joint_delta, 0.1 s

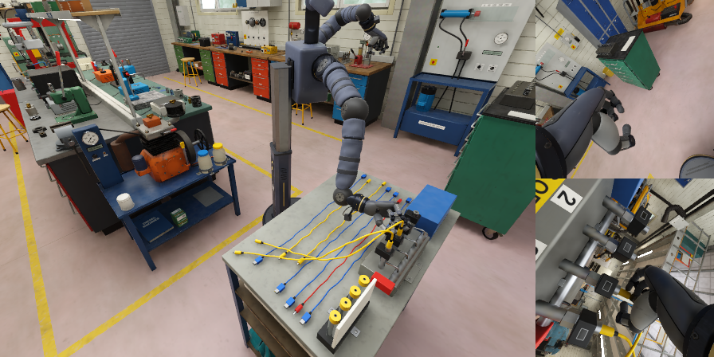R joints -35 81 -69 56 -43 -79 125, 74 -885 187, 5 -99 -9, 100 4 8, 7, tips 16 30 106, 17 69 108, 6 36 80, -10 42 58, -22 41 52. L joints 122 17 -81 113 88 -99 95, 411 -22 546, 0 0 -100, -100 0 0, 13, tips 17 -27 106, 17 -67 107, 6 -43 74, -10 -40 66, -21 -39 60. Torso joints 896. Base. Camera -421 -1331 807, 13 80 -59, 98 -19 -4

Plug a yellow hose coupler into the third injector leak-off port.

R500499500499499501500505t501498500i500498500m500506496r500498507l501499506 L500499500500500500500501t500500500i500500500m500500500r500500500l500500500 B500500500
